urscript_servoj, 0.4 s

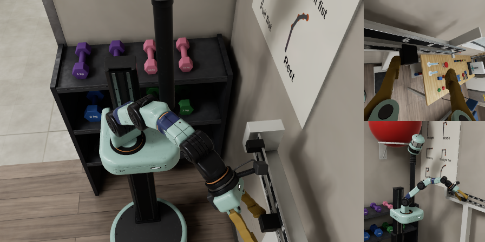R joints -32 33 45 11 53 132, 469 297 1325, 56 53 -64, 83 -35 43, 100. Torso joints 873. Camera 736 111 2033, -63 6 -77, 10 100 0
servoj([-0.5604, 0.5807, 0.7868, 0.1899, 0.9204, 2.2966])
rq_move(0)
set_torso([0.873])

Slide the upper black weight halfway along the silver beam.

servoj([-0.5350, 0.4925, 0.9107, 0.2464, 0.8862, 2.2624])
